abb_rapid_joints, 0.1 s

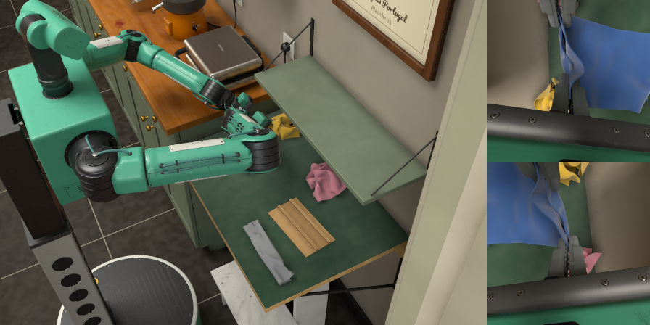R joints 88 18 -118 97 32 -56 16, 675 -7 168, 69 14 -71, 72 0 69, 3. L joints 61 38 -85 100 -149 42 150, 675 76 155, 63 -42 -66, -66 17 -73, 3. Torso joints 756. Base. Camera 25 -1251 1504, 28 63 -72, 89 -45 -5
T_ROB_R: MoveAbsJ [88.5,17.6,-118.3,96.8,32.2,-56.4,16.3], vmax, fine, tool0;
T_ROB_R: g_MoveTo 3.3;
T_ROB_L: MoveAbsJ [61.3,37.8,-85.3,100.0,-149.3,41.7,150.5], vmax, fine, tool0;
T_ROB_L: g_MoveTo 2.7;
Set_torso [755.9];
Set_base [0.0,0.0,0.0];

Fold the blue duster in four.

T_ROB_R: MoveAbsJ [86.2,16.4,-118.7,91.9,29.2,-53.8,16.6], vmax, fine, tool0;
T_ROB_R: g_MoveTo 3.4;
T_ROB_L: MoveAbsJ [58.0,35.0,-82.6,95.2,-153.6,41.5,148.6], vmax, fine, tool0;
T_ROB_L: g_MoveTo 0.0;
